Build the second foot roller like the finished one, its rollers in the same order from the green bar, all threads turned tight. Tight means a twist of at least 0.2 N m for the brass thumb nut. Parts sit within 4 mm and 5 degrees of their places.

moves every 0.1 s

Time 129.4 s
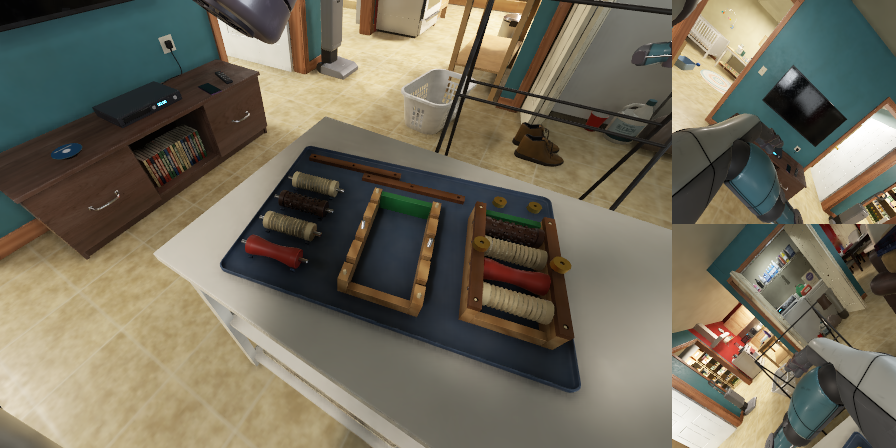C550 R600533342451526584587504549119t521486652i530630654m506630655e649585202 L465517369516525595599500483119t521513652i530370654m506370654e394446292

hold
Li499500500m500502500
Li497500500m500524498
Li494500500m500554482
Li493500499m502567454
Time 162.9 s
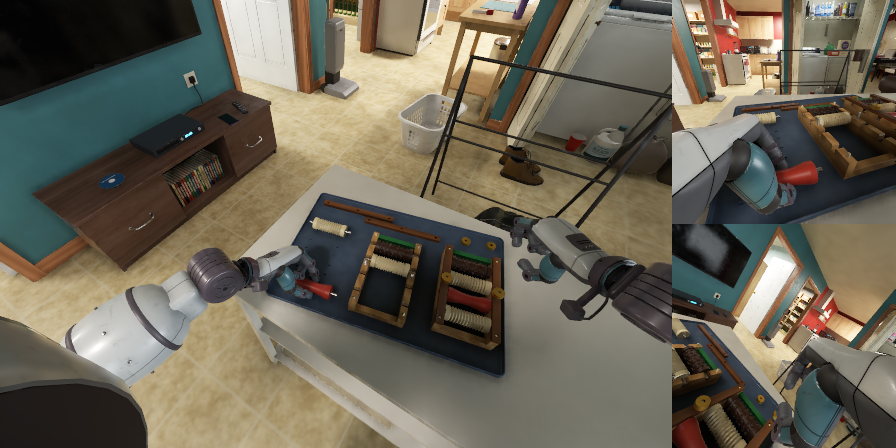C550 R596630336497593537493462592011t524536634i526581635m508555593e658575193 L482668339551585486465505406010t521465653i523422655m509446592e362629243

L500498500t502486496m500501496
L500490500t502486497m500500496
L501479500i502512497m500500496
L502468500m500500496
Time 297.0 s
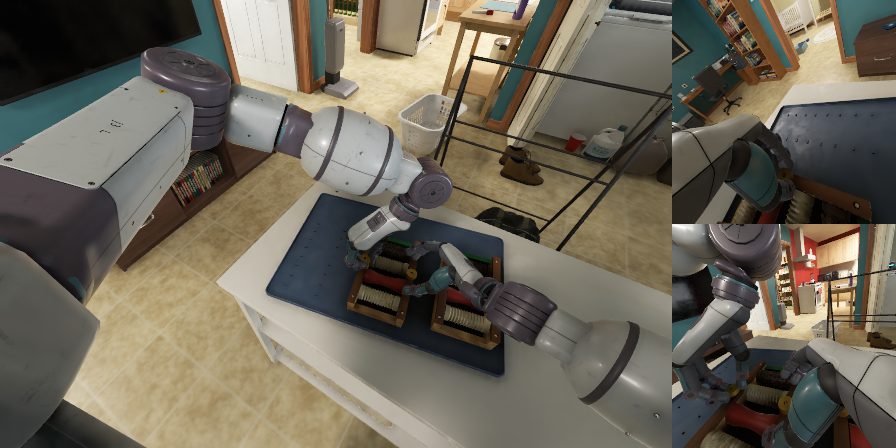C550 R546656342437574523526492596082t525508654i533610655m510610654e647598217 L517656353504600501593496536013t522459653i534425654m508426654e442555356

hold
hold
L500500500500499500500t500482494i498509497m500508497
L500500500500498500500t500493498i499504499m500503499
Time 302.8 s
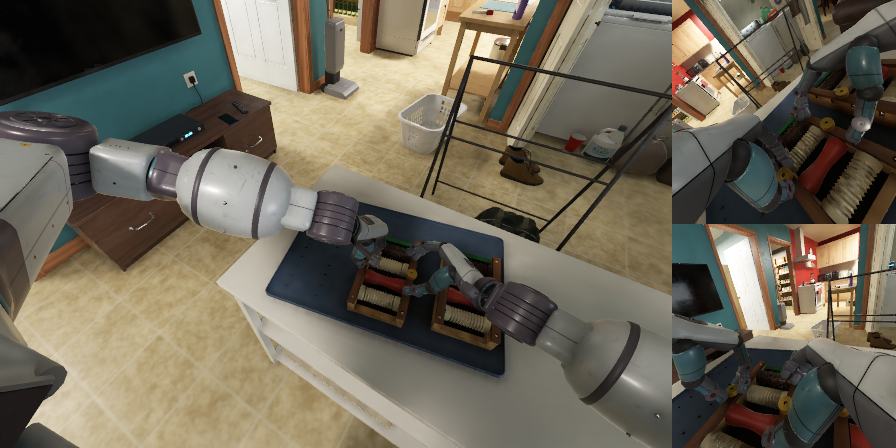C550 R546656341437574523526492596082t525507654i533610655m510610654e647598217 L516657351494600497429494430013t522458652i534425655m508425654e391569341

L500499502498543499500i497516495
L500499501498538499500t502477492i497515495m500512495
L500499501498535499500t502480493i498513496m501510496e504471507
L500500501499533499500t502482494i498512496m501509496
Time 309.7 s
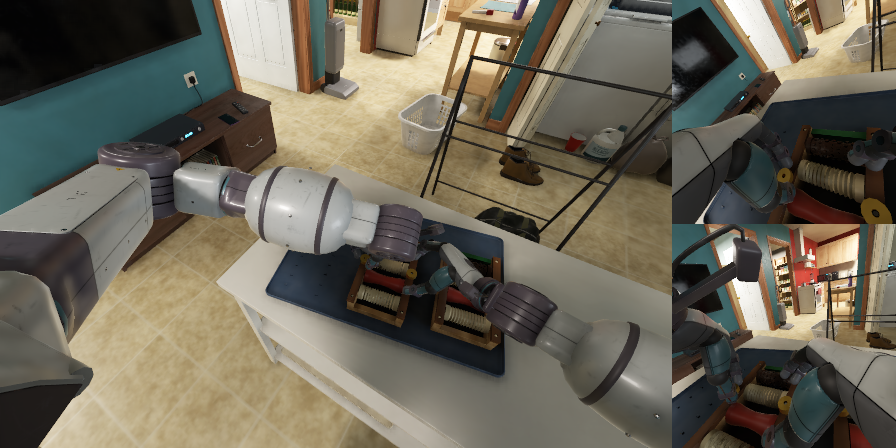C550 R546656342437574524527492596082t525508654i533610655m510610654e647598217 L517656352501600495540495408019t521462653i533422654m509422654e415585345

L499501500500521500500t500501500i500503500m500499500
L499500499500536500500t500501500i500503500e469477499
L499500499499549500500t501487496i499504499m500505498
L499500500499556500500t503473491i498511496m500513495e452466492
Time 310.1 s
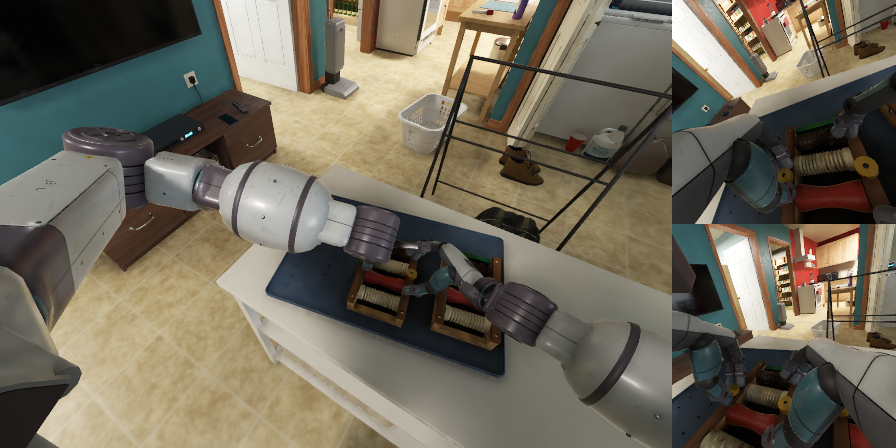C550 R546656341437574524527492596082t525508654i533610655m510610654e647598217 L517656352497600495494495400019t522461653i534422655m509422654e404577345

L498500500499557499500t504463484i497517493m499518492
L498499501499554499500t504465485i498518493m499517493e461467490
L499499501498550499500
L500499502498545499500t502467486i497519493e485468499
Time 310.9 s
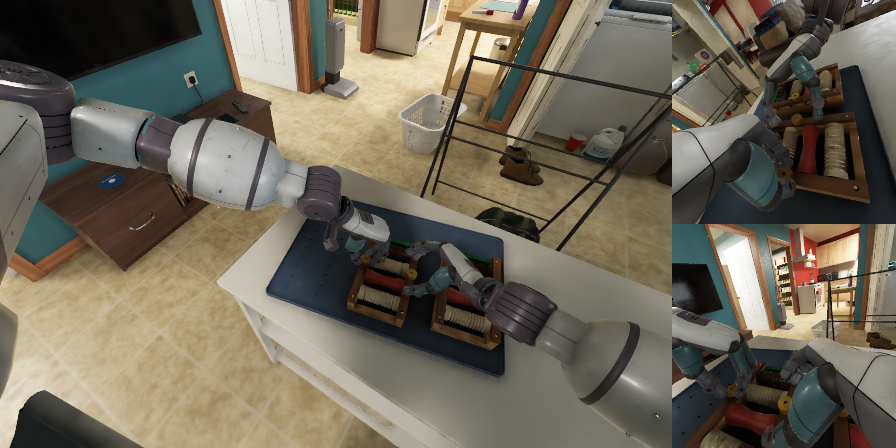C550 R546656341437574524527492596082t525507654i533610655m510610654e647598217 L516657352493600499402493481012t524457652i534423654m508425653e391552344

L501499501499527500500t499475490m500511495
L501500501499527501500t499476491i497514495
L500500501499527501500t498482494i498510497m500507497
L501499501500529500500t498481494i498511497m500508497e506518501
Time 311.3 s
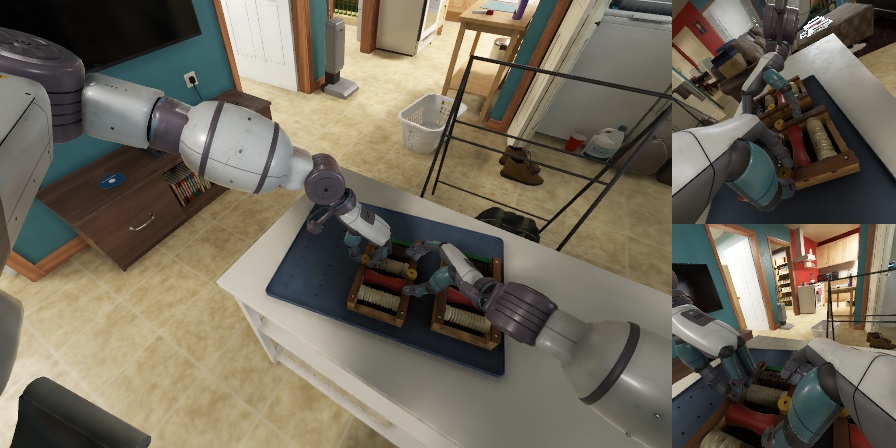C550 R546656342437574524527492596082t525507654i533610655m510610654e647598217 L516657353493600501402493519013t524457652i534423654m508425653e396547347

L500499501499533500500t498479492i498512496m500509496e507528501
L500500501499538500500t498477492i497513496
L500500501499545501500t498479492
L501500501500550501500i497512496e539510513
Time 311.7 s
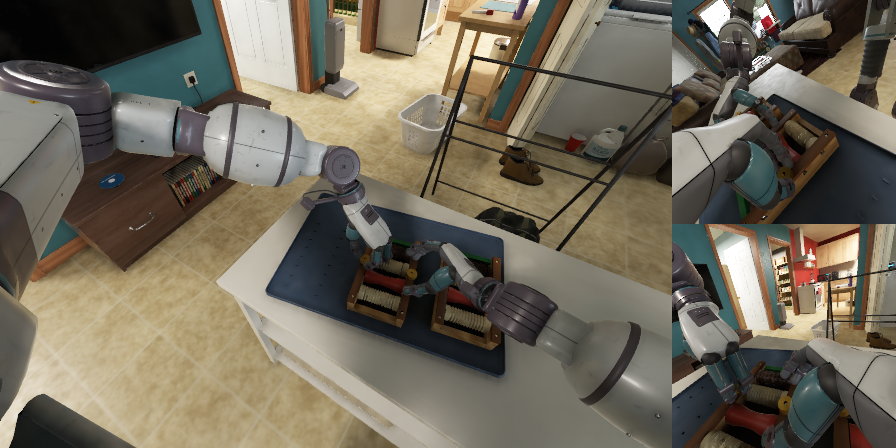C550 R546656341437574524527492596082t525507654i533610655m510610654e647598217 L516656353496600504426494567013t523457652i534422654m508424654e402557348

L502500501500554501500
L501500501500557502500e553502514
L501500500500558502500e556498513
L502500500500558502500
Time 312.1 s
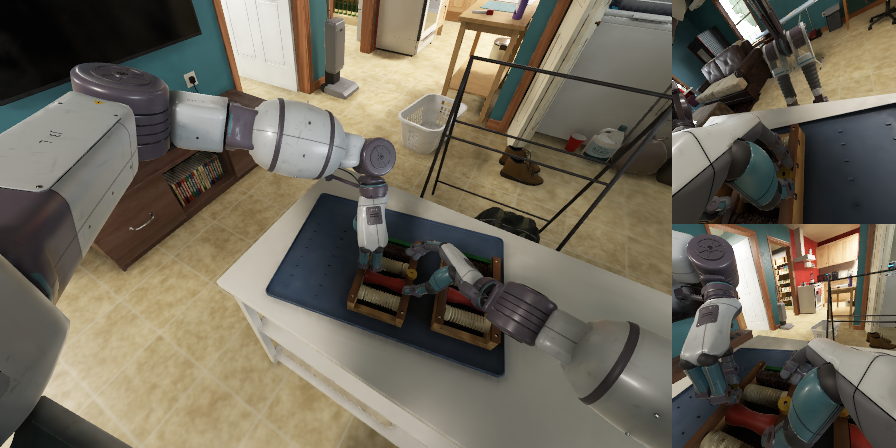C550 R546656342437574524527492596082t525507654i533610655m510610654e647598217 L517657353500600505496495600013t522457652i534422654m508424654e422558354

L501500500500558502500e550494508
L501500500501558502500
L501500499501558502500e542480506
L500500499501553502500e535477504
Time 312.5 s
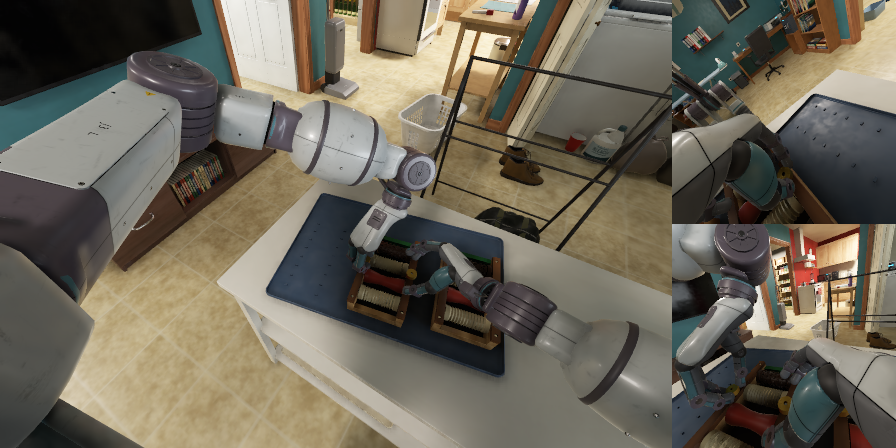C550 R546656342437574524527492596082t525507654i533610655m510610654e647598217 L517657353504600502571495571013t522457652i534423654m508424654e439554356

L499500499501543502500t498478492i498513496m500510496
L498500500501530501500
L498500500501515501500
hold
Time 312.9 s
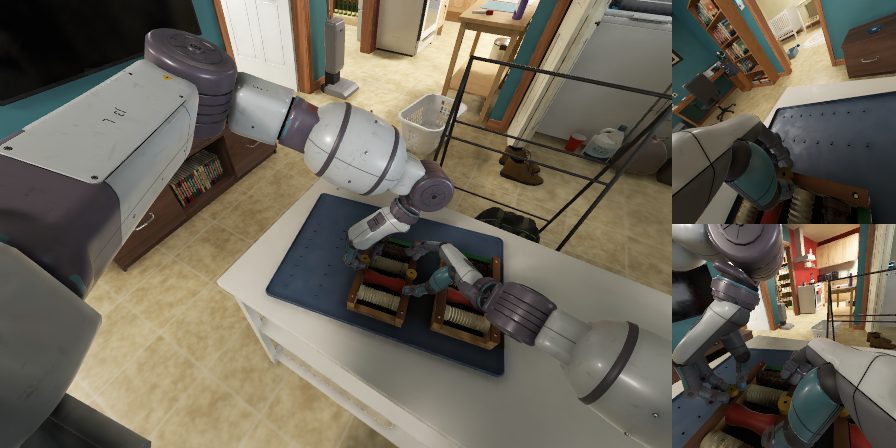C550 R546657342437574524527492596082t525507654i533610655m510610654e647598217 L517657353504600500595496532013t521457653i535423654m508424654e446550357

hold
L499500501501499500500t499488496i498507498m500506498
L499499501501498500500t500499500i500501500m500501500
L499499501501497500500t500501500i500499500m500499500
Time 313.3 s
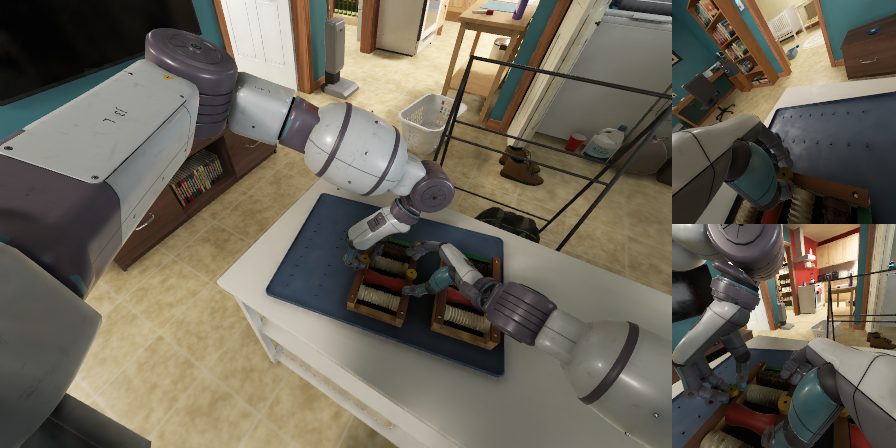C550 R546657342437574524526492596082t525507654i533610655m510610654e647598217 L517657353504600501594496533014t521458653i535423655m508424654e445550357

L499499501500495501500
L500498501499490503500t500500499i500499499m500499499e503500500
L501496501498481504500i500499500
L501494502498465503500t501502500i500496500m500497500e490506500
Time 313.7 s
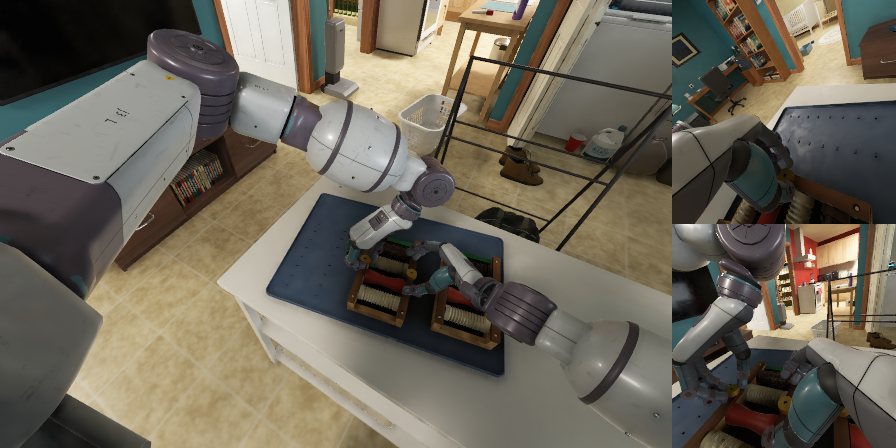C550 R546657342437574524526492596082t525508654i533610655m510610654e647598217 L517656353501600501588499547018t521460653i535421654m508422654e446551357

L499494503499450501500i500496500m500496500e474509499
L498495503499443500500t500504500i500498500m500498500e462509498
L497496503499441499500t500503500i499500500m500499500e453508495
L497498501499441499500e447507493
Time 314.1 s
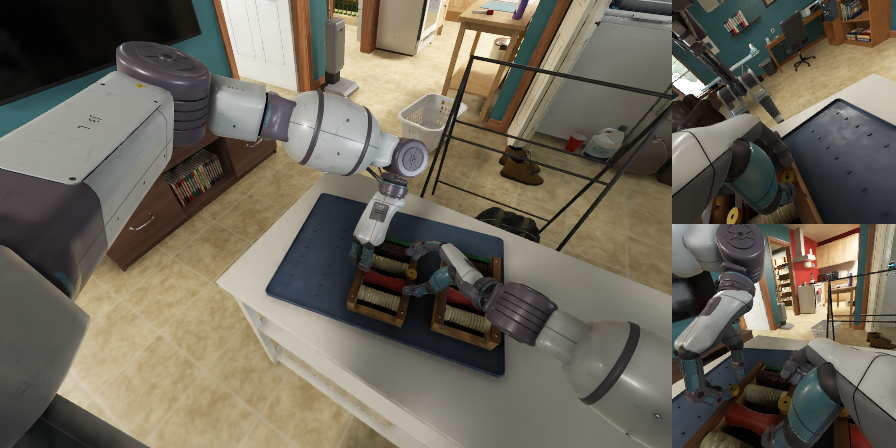C550 R546656341437574524526492596082t525507654i533610655m510610654e647598217 L517653353499600500531500595024t521463653i535418654m508419654e433554356

L498498501500441499500m501500501
L498500500500441499500t500501501e439503487
L498500500500442499500e440497484
L498500499500444498500e444492483
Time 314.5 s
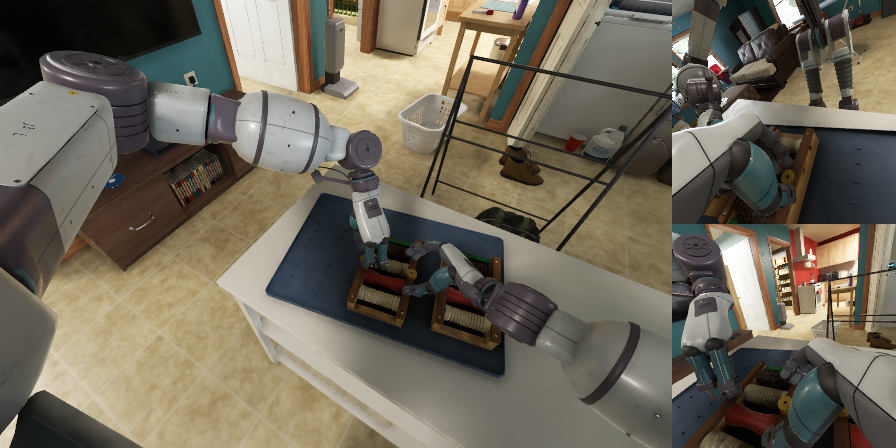C550 R546656341437574524526492596082t525507654i533610655m510610654e647598217 L516653353498600500450499586025t521465653i534419654m509419655e410554351

L499500499500448498500
L499500498500454498500m500499500e463485486
L500499498500461498500
L501499499500468498500e484478494
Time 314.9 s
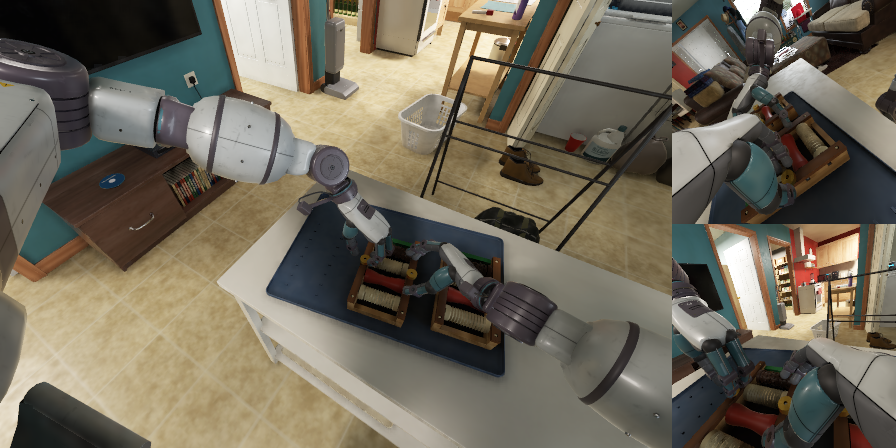C550 R546657342437574524526492596082t525507654i533610655m510610654e647598217 L516653353498600499407498536026t521465654i534419654m509419655e396548347

L501501498500474499500
L500500499501477499500e494485498
L500500499501479499500
L500501498500479499500
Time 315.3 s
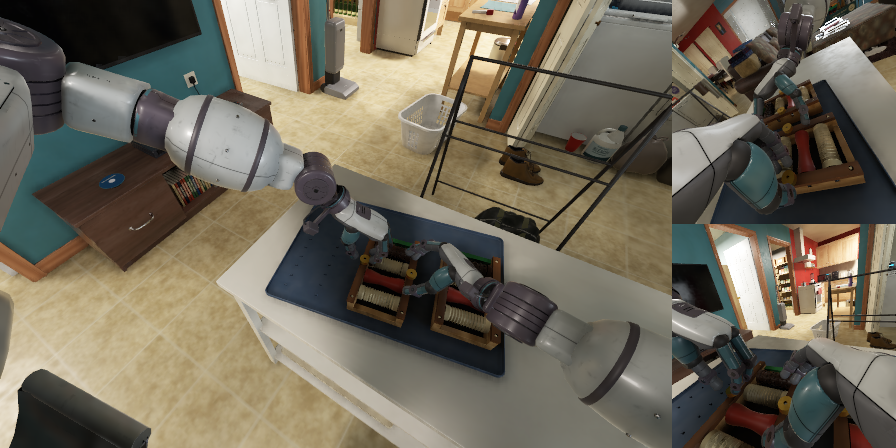C550 R546656341437574524526492596082t525508654i533610655m510610654e647598217 L515653352499600499400499502026t521465654i534419654m509418655e392541345

L501499499500478500500
L500500499500476500500
L500501500500472500500
L500501500500468500500
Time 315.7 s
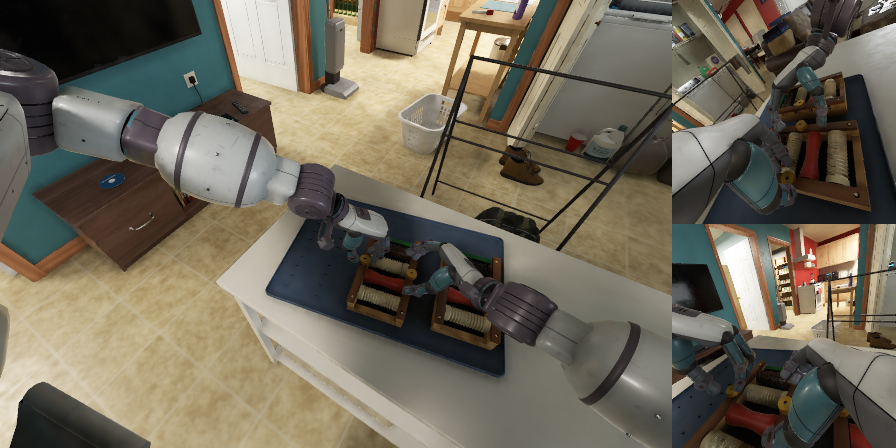C550 R546656341437574524527492596082t525508654i533610655m510610654e647598217 L516653352499600499405499468026t521465654i534419654m509418655e387551342

L500500500501463500500e496535493
L501500500501458500500
L502500499501453500500e519532504
L502502499501449500500
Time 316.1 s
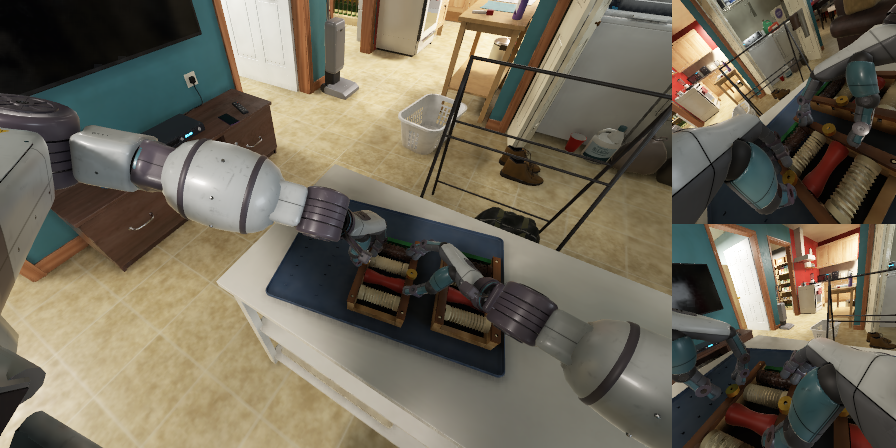C550 R546656342437574524527492596082t525508654i533610655m510610654e647598217 L516653352500600498439499421026t521465654i534419654m509418655e389565341

L503502500501445501500e547534513
L502506499500442502500
L503507500500445502500e558536511
L502510500500455502500e549531506
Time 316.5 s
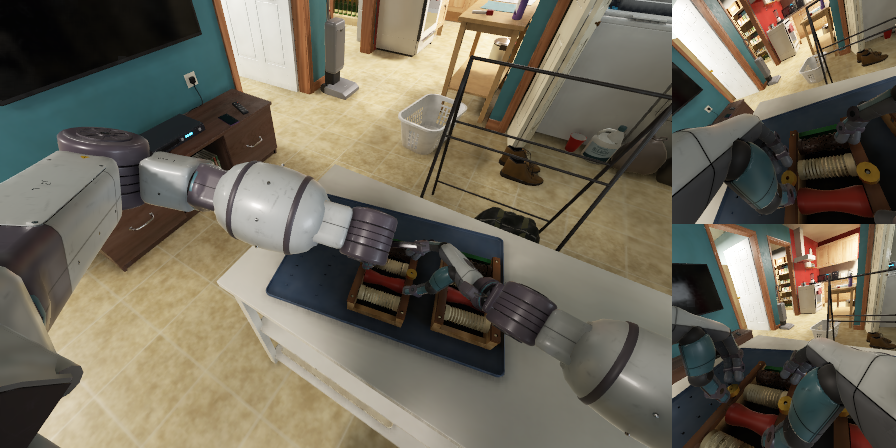C550 R546657342437574524526492596082t525508654i533610655m510610654e647598217 L517654352502600499514498401026t521465654i534419654m509418655e408579345

L501507501500469503500
L500505500500484503500
hold
hold
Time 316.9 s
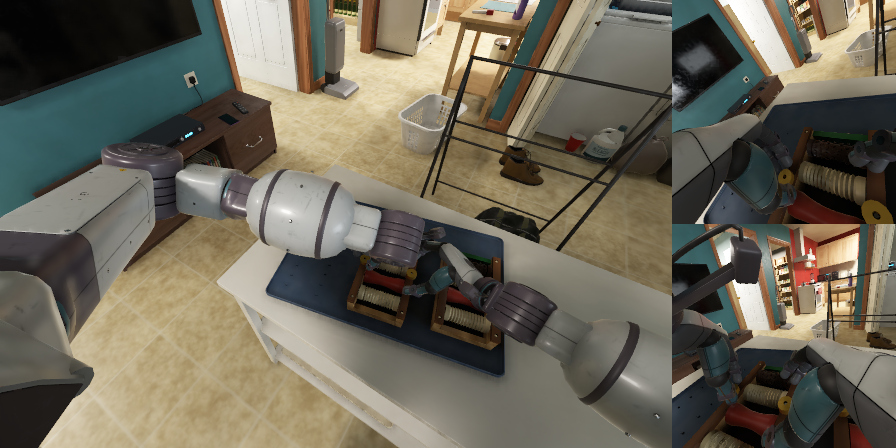C550 R546656342437574524527492596082t525507654i533610655m510610654e647598217 L517656352500600500542500409026t521465654i534419654m509418655e417585345

hold
Lt500496500i500502501m500503500
L501502500t500494500i500504501m500505500
L501502500501501500500t500494500i500505500m500505500
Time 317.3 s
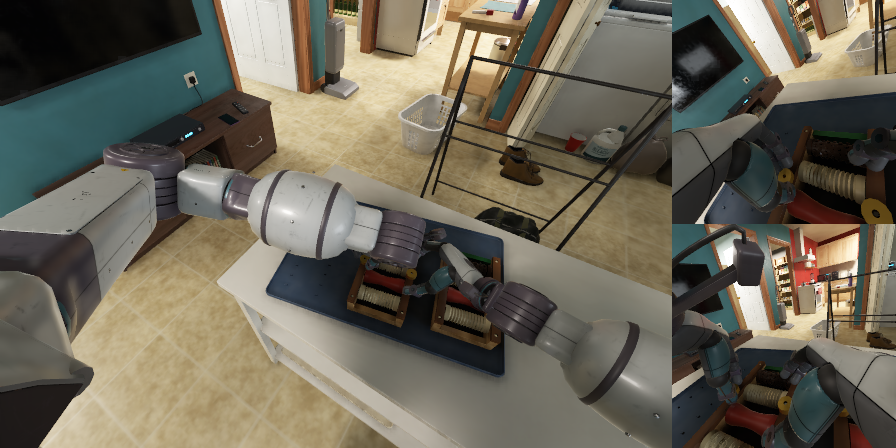C550 R546656342437574524527492596082t525507654i533610655m510610654e647598217 L517657352499600500542500409020t521461654i534421655m509422655e417586345

L500502500501504500500t500498500i500506500m500505500
L499501500500511500500t501492497i499505498m500503498
L499501500500521500500t502483494i498508497m499507496e482485501
L499501499500536500500t502478492i498509496m499508495
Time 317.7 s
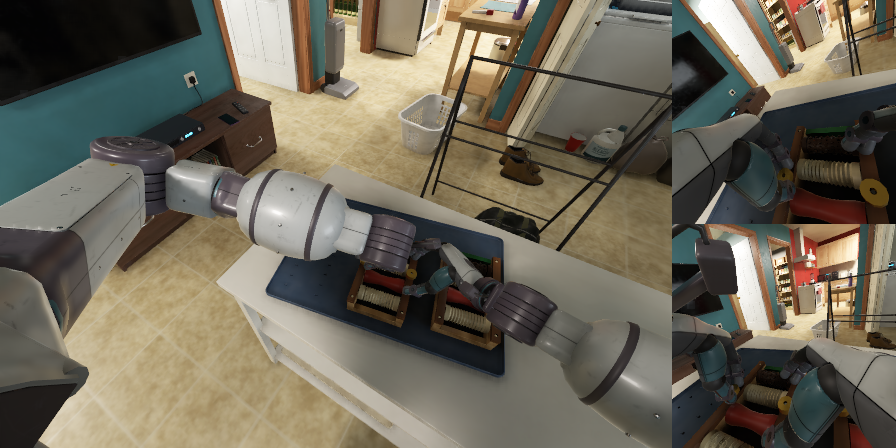C550 R546656341437574524527492596082t525507654i533610655m510610654e647598217 L517657352499600501521501402014t522459653i534424654m509424653e413583345

L498499499499550500500t501477492i498511496m499509496e452467495
L497499500499556500500t502472489i498514495m500512495
L497499501499557499500t502469487i497516494m500514494e449463487
L498499501499554499500
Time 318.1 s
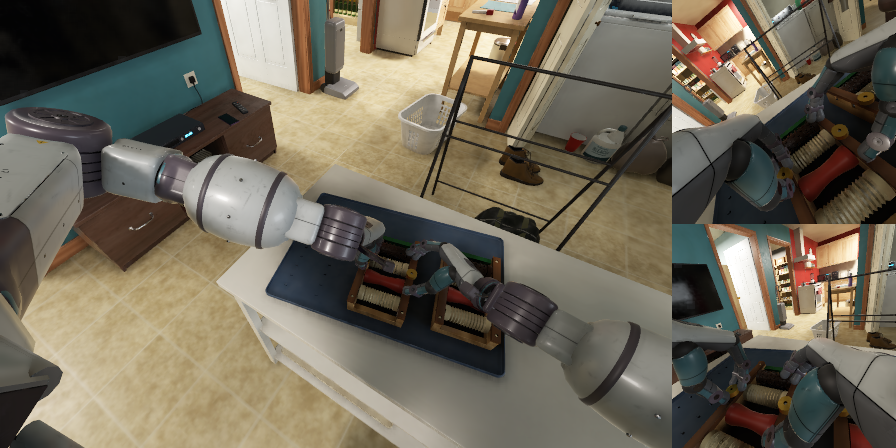C550 R546656342437574524527492596082t525507654i533610655m510610654e647598217 L516657351498600500446499416013t523457652i534423654m509424653e395569343

L499499502499551499500t501471488e471463493
L499499501499546499500t501472489i498516495m499513495
L500499501499541499500t501473490i498515495e497460505
L500499501498536499500t501474490i498514495m499512495
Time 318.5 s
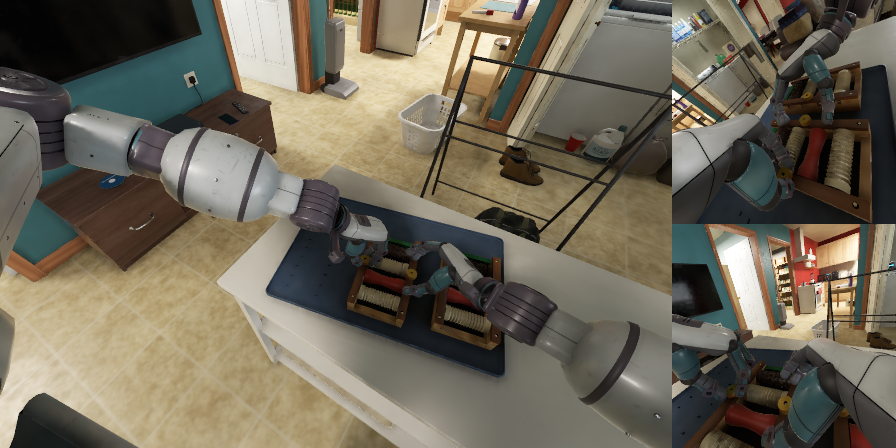C550 R546656342437574524526492596082t525507654i533610655m510610654e647598217 L516657352498600501406499465012t522457652i534424654m508424654e388555342

L501499502498531499500t501476491m500512495
L501499502499526500500t501478492i498512496m500511496
L501499502499521500500t501479492i498511496e523467511
L501499502499518501500m500510496e514485506
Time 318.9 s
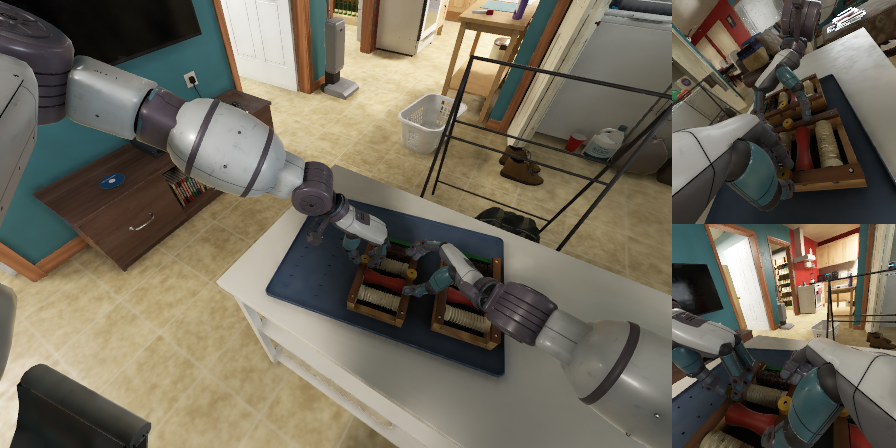C550 R546656342437574524527492596082t525507654i533610655m510610654e647598217 L515657352499600500400499500013t522457652i534424654m508424654e396539347

L501499502500518501500t500479493i498510497e502509501
L500499501500520501500m500509496
L499500501499524500500e492537496
L500499502499529500500t500480493
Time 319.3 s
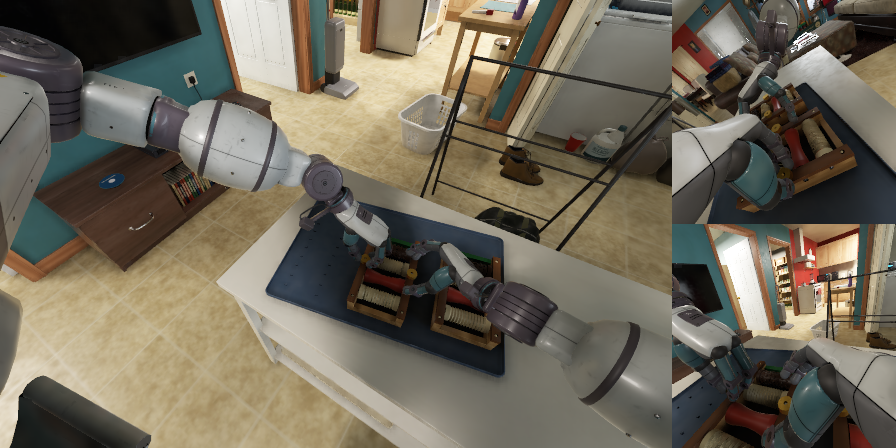C550 R546656341437574524527492596082t525508654i533610655m510610654e647598217 L516657353499600500405499530013t522457653i534424654m508423654e396545347

L500500502499535500500
L501499502500542501500t500482493
L501500502500548501500t499483494i497510497e537516512
L502500501500553501500m500509497e549509516
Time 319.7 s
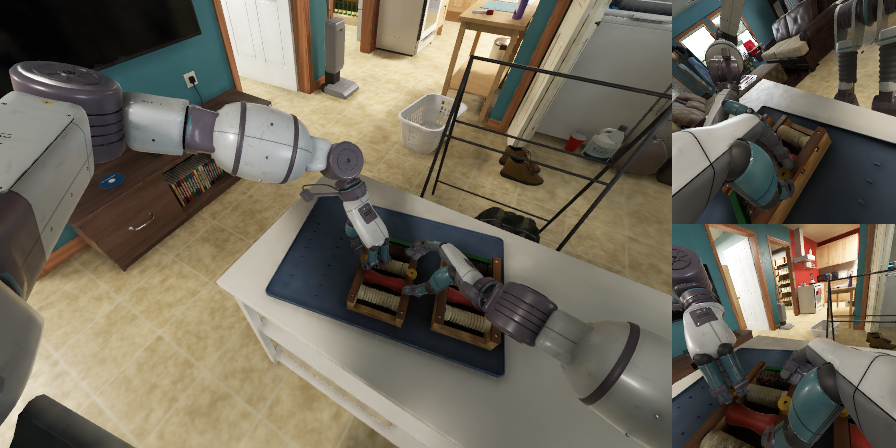C550 R546656342437574524527492596082t525508654i533610655m510610654e647598217 L516657353500600501440500580013t522457653i534424655m508423654e404557349

L502499501499557501500t499482494
L502500501500559502500m500509496e562501515
L503500500501559502500
L503500500501559502500e560492510
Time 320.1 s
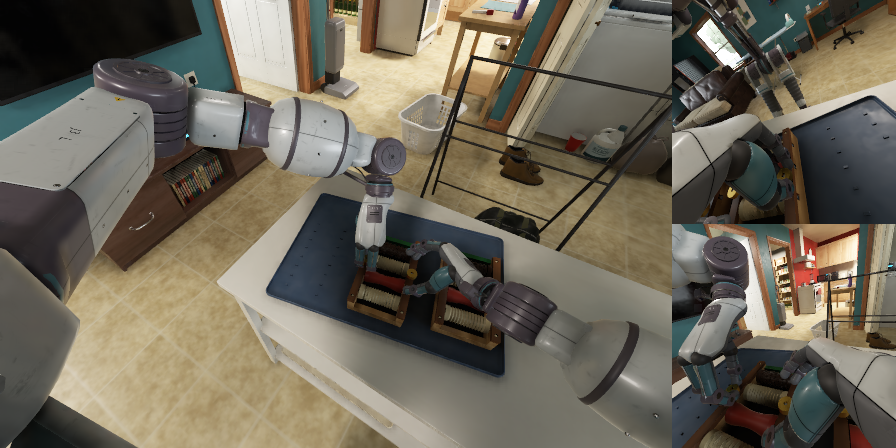C550 R546657342437574524527492596082t525507654i533610655m510610654e647598217 L517657353501600500519500598013t521458653i533424655m508424654e426558354

L502501499501560503500
L502499499501560502500e548487505
L502500498501554502500e540480503
L501500498502544502500e531478502
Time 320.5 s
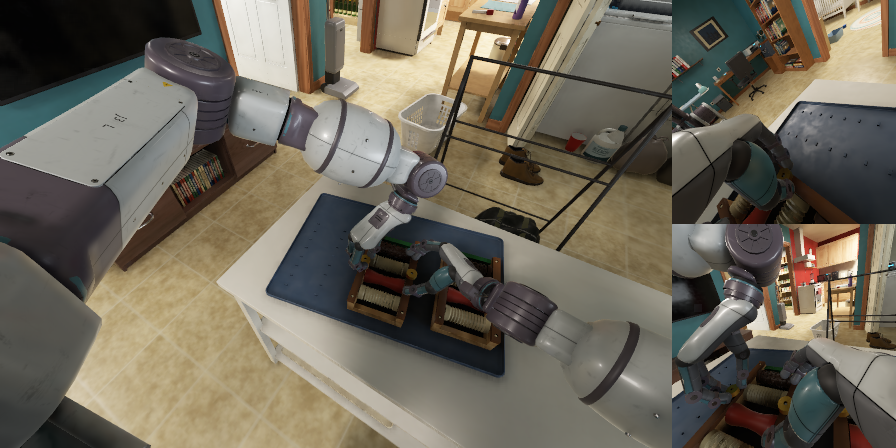C550 R546657342437574524527492596082t525507654i533610655m510610654e647598217 L517657353500600499584500555013t521458653i533424655m508424654e444553356

L500500498502531502500
L499500498501516501500
R500505500
hold
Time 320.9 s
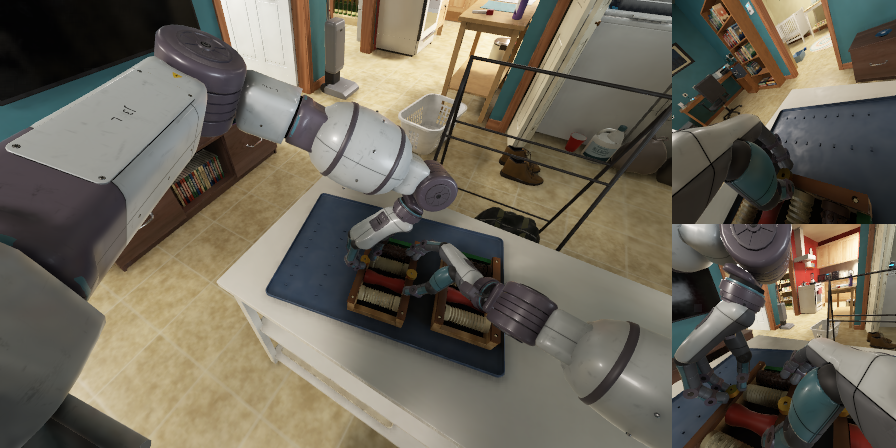C550 R546656342437574523526492596082t525507654i533610655m510609654e647598217 L517657353500600499593501537013t521458653i533424655m508424654e449549357

hold
L500499500501499501500t500490497i499505498m500504498
L499499500501498501500t500499500i500501500m500501500
L499499500500497500500t500501500i500499500m500499500
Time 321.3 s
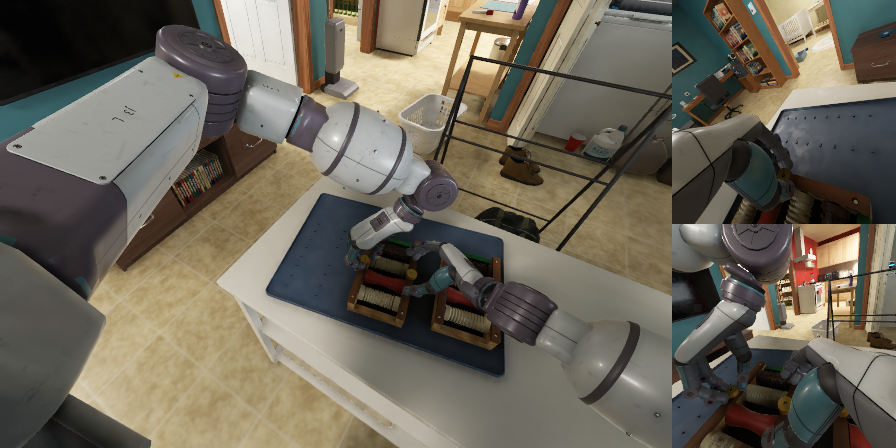C550 R546656342437574523526492596082t525507654i533610655m510609654e647597217 L517657353499600500592501538016t521459653i534424655m508423654e449549357

L499499500500495500500
L500497501500489500500t500500499i500499500m500499500
L500495501500481500500i500499500m500499500e491501500
L500494502500465499500t500502500i500496500m500496500e481503500
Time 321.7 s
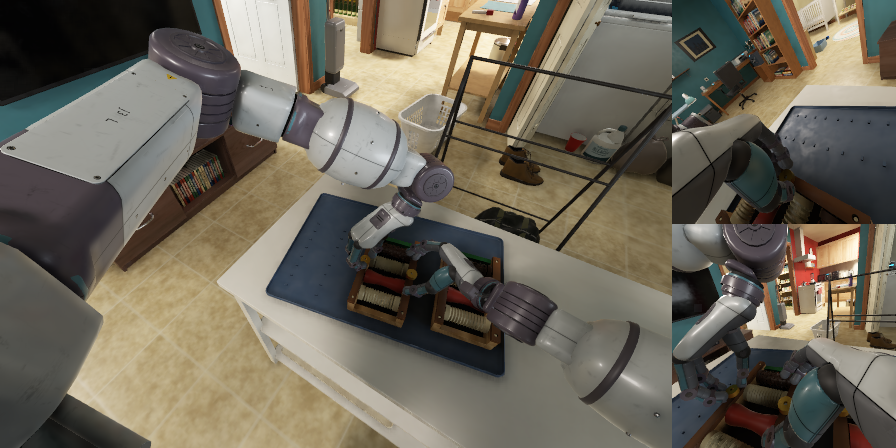C550 R546657342437574523526492596082t525507654i533610655m510610654e647598217 L517655353499600500582501557018t521460653i534422655m508422654e447550357

L499495502500451499500t500503500m500497500e470507499
L498496502499443500500t500504500e459510498
L497496502499441500500t500503500e452508495
L497498502499441499500m501500501e445507493
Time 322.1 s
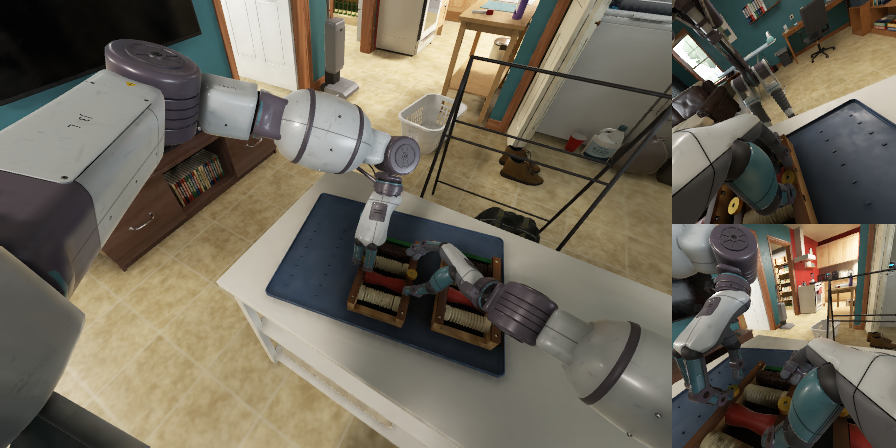C550 R546656341437574523526492596082t525507654i533610655m510610654e647598217 L517653353499600500516500599025t521464653i534418655m508419654e432553356

L497499502500441499500
L497502500499441499500e439502486
L497500500500442499500
L498499500500445499500e446490483
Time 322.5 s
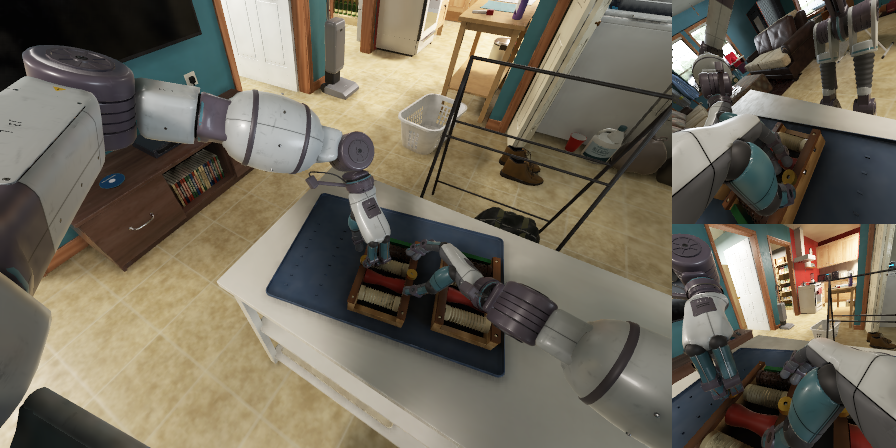C550 R546657342437574523526492596082t524507654i533610655m510609654e647598217 L516653353498600500438498578025t521465653i534418655m509419655e409553351

L498501498500448498500
L500500499500455498500e467482488
L500500499500463498500
L501500499500470499500
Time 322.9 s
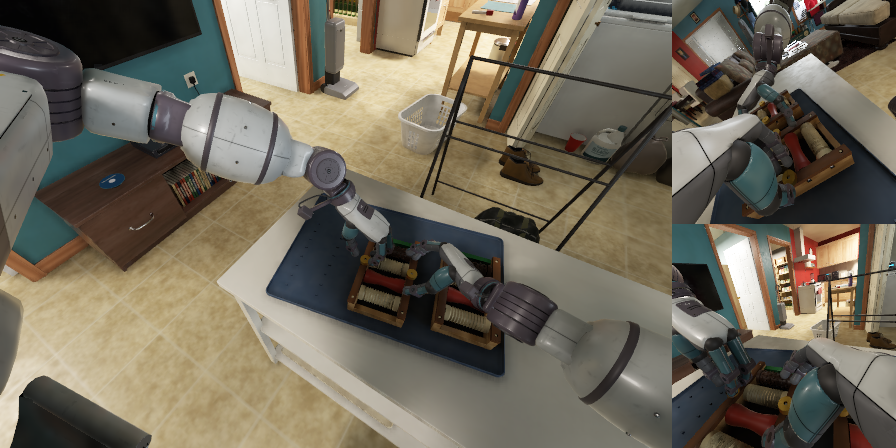C550 R546656342437574523526492596082t524507654i533610655m510610654e647598217 L516653353499600499404499528025t521465653i534418655m509419655e396545347

L500501498500475499500
L500500499501478499500e498482499
L500500499501480499500
L500500499500481499500
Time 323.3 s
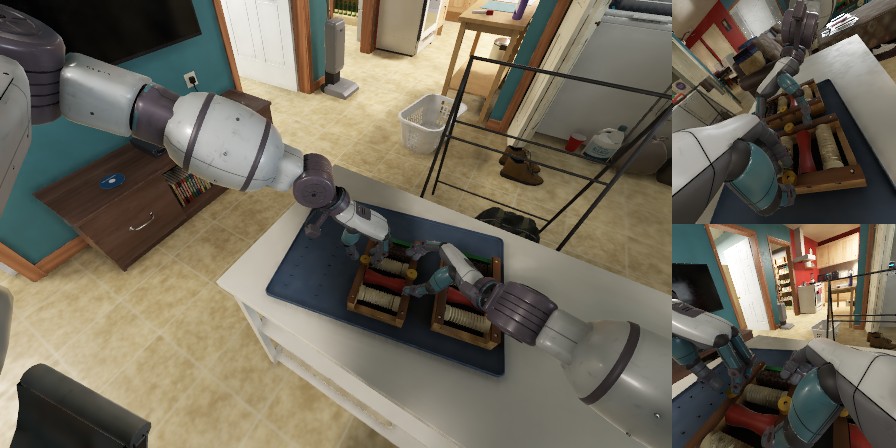C550 R546656342437574523526492596082t524507654i533610655m510610654e647598217 L516653352499600500400499497025t521465653i534418655m509419655e394538346

L500501499500479500500
L500501499500477500500
L500500500500472500500
L500500500500467500500e487537490
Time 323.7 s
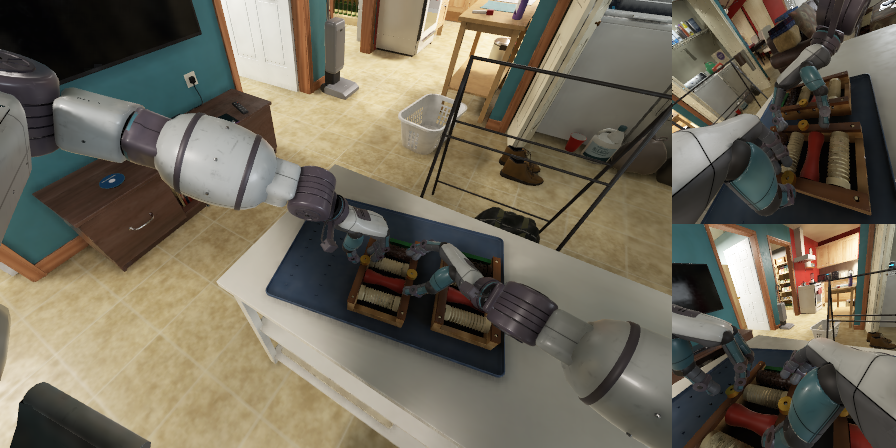C550 R546656341437574523526492596082t524507654i533610655m510610654e647598217 L516653351499600499407499462025t521465653i534418655m509419655e388549343

L500501500501462500500
L501500500501457500500e507535498
L502501499501451500500
L503501499501447500500e536534511
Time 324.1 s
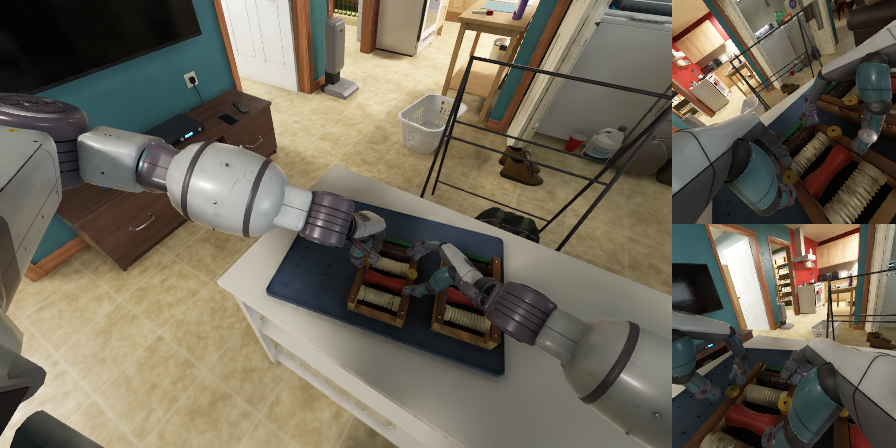C550 R547657342437574523526492596082t524507654i533610655m510610654e647598218 L516653351500600499449499414025t521465653i534418655m509419655e390564342

L503503499501444501500
L503504501500443502500e557535514
L502507500500446502500e557534510
L502509501500456502500e548530505
